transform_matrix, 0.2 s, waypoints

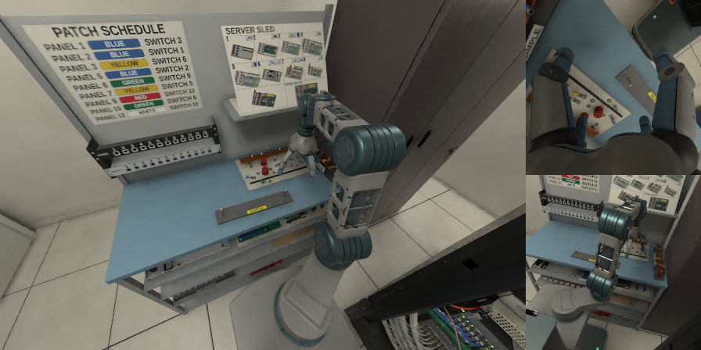R 488 -212 175, 0 0 -100, -4 100 0, 160, tips 0 -92 158, 92 0 158, 0 92 158, -92 0 158. Base. Camera 16 134 675, 67 -25 -70, -35 -94 0
matrix: -0.999 -0.044 -0.003 0.488 -0.044 0.999 -0.001 -0.212 0.003 -0.001 -1.000 0.175; gripper: 0.160; thumb: 0.000 -0.092 0.158; index: 0.092 0.000 0.158; middle: 0.000 0.092 0.158; ring: -0.092 0.000 0.158
base: 0.000 0.000 0.000

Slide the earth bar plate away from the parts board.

matrix: -0.999 0.053 -0.003 0.481 0.053 0.999 -0.001 -0.217 0.003 -0.001 -1.000 0.168; gripper: 0.143; thumb: 0.000 -0.080 0.158; index: 0.080 0.000 0.158; middle: 0.000 0.080 0.158; ring: -0.080 0.000 0.158
